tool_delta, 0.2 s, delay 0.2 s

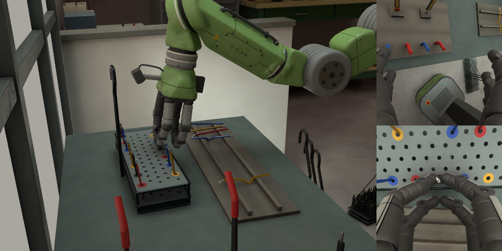R -50 332 763, -20 98 -7, -28 2 96, 2, tips 18 -8 147, 18 10 147, -18 8 147, -18 -7 147. L 293 254 366, -49 81 33, -7 -41 91, 126, tips 18 74 147, 18 -74 147, -18 -74 147, -18 74 147. Base. Camera 394, -1 37 93, 100 3 0

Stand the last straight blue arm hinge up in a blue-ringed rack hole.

R500500500500500500511t500494500i500505500m500506500r500494500 L500500500
